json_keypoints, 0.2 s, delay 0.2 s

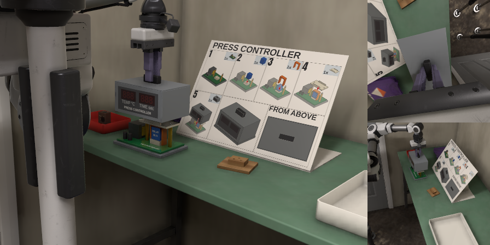R 623 88 191, 1 0 -100, -100 7 -1, 15. Base. Camera -272 -638 394, 79 55 -27, 58 -81 4
{"arm": {"points": [621.9, 88.1, 311.0, 640.9, 86.6, 191.2, 605.5, 88.9, 190.8]}, "base": [0.0, 0.0, 0.000]}

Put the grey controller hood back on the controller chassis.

{"arm": {"points": [622.0, 91.5, 303.3, 633.5, 90.6, 183.5, 613.4, 91.7, 183.2]}, "base": [0.0, 0.1, 0.000]}
